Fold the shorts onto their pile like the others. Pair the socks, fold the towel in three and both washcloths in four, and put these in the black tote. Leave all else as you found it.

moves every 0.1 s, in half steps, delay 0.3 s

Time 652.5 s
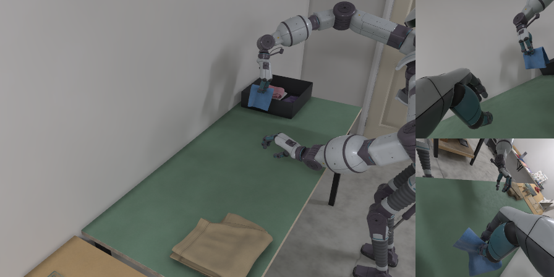C531 R571708718486596523500524403003t523539654i530563655m504561654e678618754 L567732603459573555561567457040t521472654i530412655m506412654e657647484

R509496554513480502500
R509496554513480502500
R507498555513480502500
R507498555514480504500m502490495e507488505
R506498558515480503500
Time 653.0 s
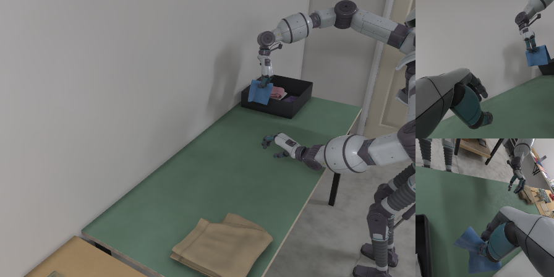C531 R573706732479593530515533407002t524540654i530563655m504561653e681617757 L567732603459573555561567457040t521472654i530412655m506412654e657647484

R506496558515480503500
R506500558513480502500
R507500560513480502500
R506498561514480504500
R506498561515480503500
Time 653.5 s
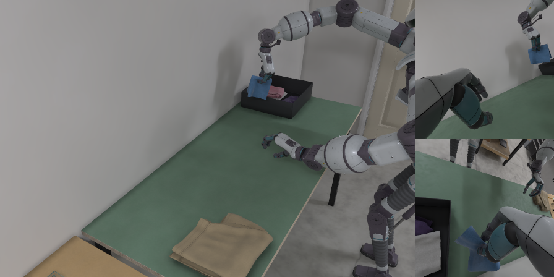C531 R574705746471589535530544415002t524540654i530563655m504560653e683615759 L567732603459573555561567457040t521472654i530412655m506412654e657647484

R507500560514480504500m503491495
R507500560514482504500
R506502562514482504500
R506500565514480501500
R508502569513480502500m500490494
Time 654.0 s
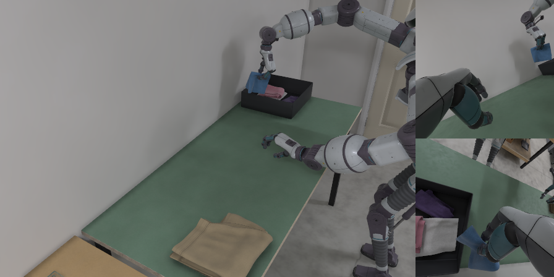C531 R575705762461584538543553427002t525540654i530563655m506560653e687615762 L567732603459573555561567457040t521472654i530412655m506412654e657647484

R509504575514480504500
R510506581514482504500
R511510583514482504500e513504516
R507512580514480504500
R504514571514480504500
